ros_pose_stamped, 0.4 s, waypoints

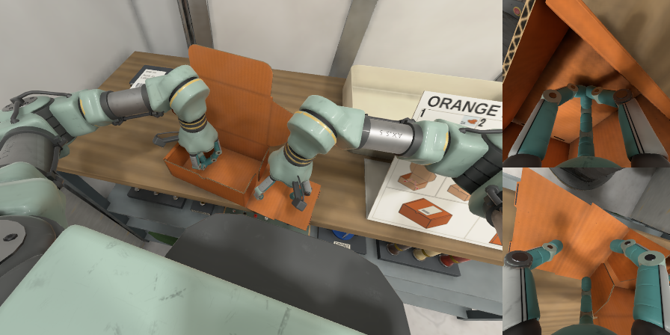R 376 54 875, 2 20 -98, 11 97 20, 80, tips 0 -48 147, 42 24 147, -42 24 146. L 400 265 854, 1 0 -100, 45 89 1, 0, tips 0 7 143, 6 -3 143, -5 -3 143. Base. Head 19 55. Camera 92 25 1363, 54 18 -82, 32 -95 0
right_pose: {position: {x: 0.3764, y: 0.0537, z: 0.8747}, orientation: {x: 0.058, y: 0.993, z: 0.100, w: 0.005}}
right_gripper: {position: 0.0802}
right_thumb: {thumb_x: 0.0000, thumb_y: -0.0478, thumb_z: 0.1465}
right_index: {index_x: 0.0420, index_y: 0.0243, index_z: 0.1465}
right_middle: {middle_x: -0.0415, middle_y: 0.0242, middle_z: 0.1463}
left_pose: {position: {x: 0.4002, y: 0.2647, z: 0.8543}, orientation: {x: 0.229, y: 0.973, z: 0.003, w: 0.004}}
left_gripper: {position: 0.0000}
left_thumb: {thumb_x: 0.0000, thumb_y: 0.0065, thumb_z: 0.1433}
left_index: {index_x: 0.0056, index_y: -0.0031, index_z: 0.1434}
left_middle: {middle_x: -0.0054, middle_y: -0.0031, middle_z: 0.1434}
base: {forward: 0.0000, left: 0.0000, turn_left: 0.000}
head: {pan: 0.325, tilt: 0.966}

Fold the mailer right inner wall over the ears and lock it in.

right_pose: {position: {x: 0.3765, y: 0.0221, z: 0.8947}, orientation: {x: 0.057, y: 0.985, z: 0.164, w: 0.010}}
right_gripper: {position: 0.0549}
right_thumb: {thumb_x: 0.0000, thumb_y: -0.0341, thumb_z: 0.1466}
right_index: {index_x: 0.0307, index_y: 0.0176, index_z: 0.1466}
right_middle: {middle_x: -0.0304, middle_y: 0.0175, middle_z: 0.1463}
left_pose: {position: {x: 0.3987, y: 0.2635, z: 0.8449}, orientation: {x: 0.229, y: 0.974, z: 0.000, w: -0.001}}
left_gripper: {position: 0.0017}
left_thumb: {thumb_x: 0.0000, thumb_y: -0.0046, thumb_z: 0.1372}
left_index: {index_x: -0.0094, index_y: 0.0049, index_z: 0.1333}
left_middle: {middle_x: 0.0086, middle_y: 0.0048, middle_z: 0.1334}
base: {forward: 0.0002, left: 0.0001, turn_left: -0.001}
